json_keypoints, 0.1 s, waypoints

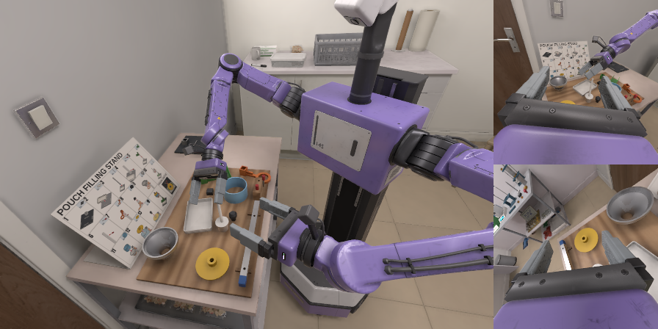R 559 -134 196, 61 58 -54, 44 -81 -38, 94. L 546 80 306, 27 -96 -7, -96 -26 -14, 94. Base. Camera 733 351 710, -45 -65 -62, -79 61 -6
{"right": {"points": [486.4, -203.9, 260.7, 534.5, -87.9, 217.6, 584.3, -180.7, 174.0]}, "left": {"points": [513.5, 195.5, 314.8, 491.2, 65.6, 298.5, 600.2, 94.9, 314.3]}, "base": [0.0, 0.0, 0.000]}

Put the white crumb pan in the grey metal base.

{"right": {"points": [481.4, -208.1, 269.0, 536.9, -99.1, 217.2, 573.9, -198.0, 174.2]}, "left": {"points": [513.7, 196.5, 314.8, 491.5, 66.5, 298.5, 600.5, 95.9, 314.3]}}
